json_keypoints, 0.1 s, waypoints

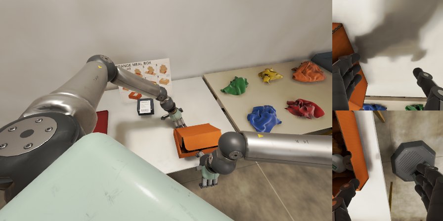R 322 -34 142, 8 8 -99, -75 -65 -11, 108, tips 0 -64 145, 23 61 146, 0 62 146, -23 61 146. L 573 200 44, 28 -32 -90, 76 65 1, 101, tips 0 59 145, 23 -59 146, 0 -59 146, -23 -59 146. Base. Head 32 53. Camera 119 40 783, 51 32 -80, 52 -85 0
{"right": {"points": [312.6, -43.7, 261.3, 369.9, 7.7, 149.1, 273.7, -76.1, 135.0], "thumb": [0.0, -64.3, 144.8], "index": [23.0, 61.5, 146.3], "middle": [0.0, 61.7, 146.4], "ring": [-23.0, 61.5, 146.3]}, "left": {"points": [538.6, 238.4, 152.4, 618.3, 239.6, 44.3, 526.7, 160.7, 43.5], "thumb": [0.0, 59.3, 145.4], "index": [23.0, -58.6, 146.4], "middle": [0.0, -59.4, 146.5], "ring": [-23.0, -58.7, 146.2]}, "base": [0.0, 0.0, 0.000], "head": [0.551, 0.919]}

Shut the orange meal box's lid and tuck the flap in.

{"right": {"points": [313.2, -42.7, 341.5, 369.8, 7.7, 228.5, 273.8, -76.1, 215.6], "thumb": [0.0, -64.1, 144.7], "index": [23.0, 61.8, 146.2], "middle": [0.0, 62.1, 146.3], "ring": [-23.0, 61.8, 146.3]}, "left": {"points": [538.9, 239.3, 151.8, 618.5, 240.2, 43.8, 527.2, 161.9, 42.8], "thumb": [0.0, 59.5, 145.3], "index": [23.0, -58.2, 146.5], "middle": [0.0, -58.3, 146.5], "ring": [-23.0, -60.8, 146.0]}, "head": [0.543, 0.919]}
